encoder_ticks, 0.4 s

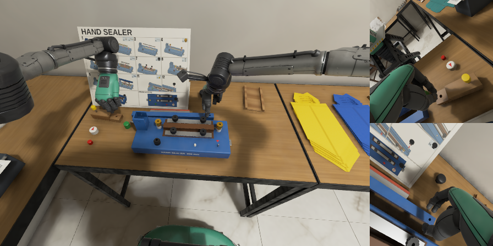R joints 106 23 -115 87 74 -57 70, 564 -40 51, -24 -1 -97, 97 3 -24, 31, tips 15 24 125, 24 70 125, 7 70 125, -10 40 66, -21 39 59. L joints 95 29 -107 41 110 -110 -168, 538 319 60, 1 0 -100, 100 1 1, 0, tips 15 -41 124, 17 -52 126, 6 -43 68, -9 -41 60, -21 -40 55. Torso joints 213. Base. Head 4 43. Camera 151 6 495, 61 6 -79, 8 -100 -1
3249,2307,735,3032,2892,1394,2848,31,15,24,125,24,70,125,7,70,125,-10,40,66,-21,39,59,3126,2377,826,2517,3296,795,137,0,15,-41,124,17,-52,126,6,-43,68,-9,-41,60,-21,-40,55,213,0,0,2048,2098,2534

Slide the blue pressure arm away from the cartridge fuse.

3238,2303,731,3027,2881,1399,2860,31,15,24,125,24,70,125,6,70,124,-10,40,65,-21,39,59,3126,2377,826,2516,3295,795,136,1,15,-45,122,17,-49,125,6,-43,69,-10,-42,60,-21,-40,55,213,0,0,2048,2098,2534
